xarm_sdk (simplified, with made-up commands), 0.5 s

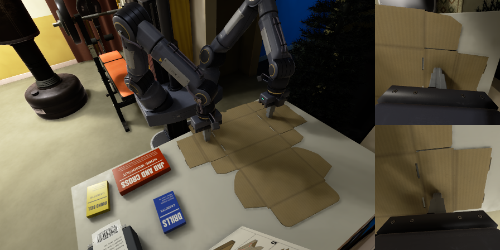R 436 -55 15, 0 0 -100, -7 -100 0, 0. L 457 255 15, 0 0 -100, 7 100 0, 0. Base. Camera 905 -318 611, -67 26 -69, 44 89 -9
right.set_servo_cartesian([435.5, -55.1, 14.9, -179.8, -0.2, -4.1])
right.set_gripper_position(0)
left.set_servo_cartesian([457.3, 254.7, 14.9, 179.7, 0.2, 176.0])
left.set_gripper_position(0)
base.move(0.0, 0.0, 0.0)

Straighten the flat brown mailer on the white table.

right.set_servo_cartesian([461.1, -64.3, 14.3, -179.7, 0.0, 2.7])
left.set_servo_cartesian([444.6, 246.5, 13.1, 180.1, 0.2, 183.2])
left.set_gripper_position(1)
base.move(0.0, 0.2, 0.0)
